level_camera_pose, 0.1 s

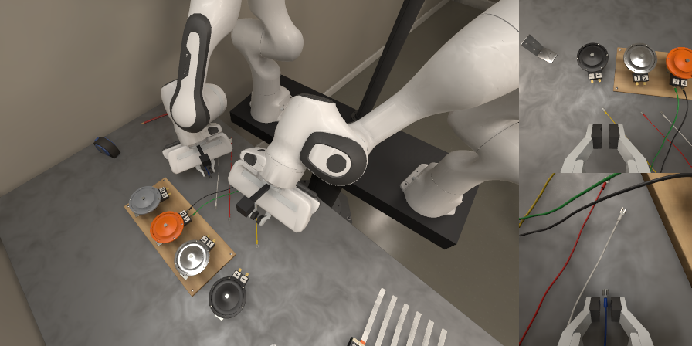R -183 684 444, 26 82 -51, -89 0 -45, 12. L -14 531 220, -39 79 -48, -78 0 63, 8. Camera 706, -2 84 54, 100 2 0
R454671361526582449411500455012 L497633305461579452422500563008

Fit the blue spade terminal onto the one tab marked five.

R454673361 L497633305461579453422500563009
